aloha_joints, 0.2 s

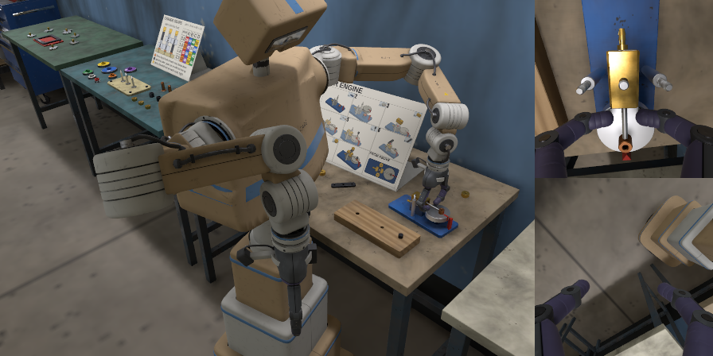R joints 139 55 -122 125 -84 27 29, 305 -359 1157, 0 0 -100, -57 82 0, 80, tips 0 -49 146, 0 48 147. L joints 83 49 -107 101 -69 -10 30, 354 347 914, 0 1 -100, 36 93 1, 22, tips 0 21 130, 0 -18 130. Torso joints 618. Base. Camera 610 -826 1794, -49 68 -55, 83 55 -7
[1.450, 0.860, -1.874, 1.762, -1.198, -0.166, 0.523, 0.18, 0.000, 0.021, 0.130, 0.000, -0.018, 0.130, 2.433, 0.964, -2.126, 2.182, -1.461, 0.478, 0.500, 0.64, 0.000, -0.049, 0.146, 0.000, 0.048, 0.147, 0.618, 0.000, 0.000, 0.000]

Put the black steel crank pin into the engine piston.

[1.450, 0.860, -1.874, 1.763, -1.198, -0.167, 0.523, 0.20, 0.000, 0.021, 0.130, 0.000, -0.021, 0.131, 2.433, 0.964, -2.126, 2.182, -1.461, 0.478, 0.500, 0.64, 0.000, -0.049, 0.146, 0.000, 0.048, 0.147, 0.618, 0.000, 0.000, 0.000]
